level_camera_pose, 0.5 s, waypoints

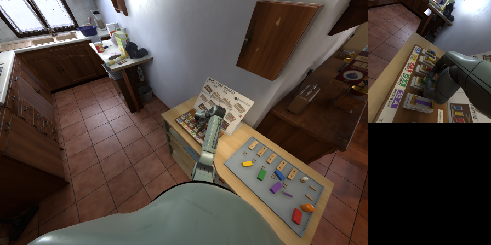R 115 721 595, 0 100 0, -47 0 88, 1, tips 22 40 129, 25 66 131, 8 54 75, -13 52 67. Base. Camera 1614, 0 76 65, 100 0 0
R529680399500600500453500588001t500500500i500500500m500500500r500500500 B500500500

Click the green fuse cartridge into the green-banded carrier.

R529683399500600500451500587000t500504498i501494497m500499500
